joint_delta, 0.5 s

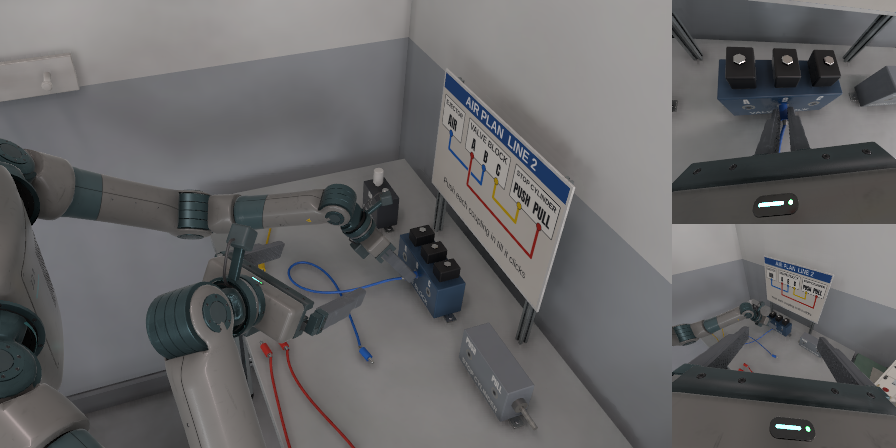R joints 62 53 -11 143 -98 89 43, 506 -216 480, 71 54 -45, 57 -82 -9, 128. L joints 49 17 -40 77 -149 70 39, 843 133 58, 59 -19 -78, 0 -97 24, 14. Torso joints 787. Base. Camera 299 -847 1118, 27 72 -64, 94 -34 1

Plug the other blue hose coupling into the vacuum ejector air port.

R500500500500500500499500 L499500500501500501501514
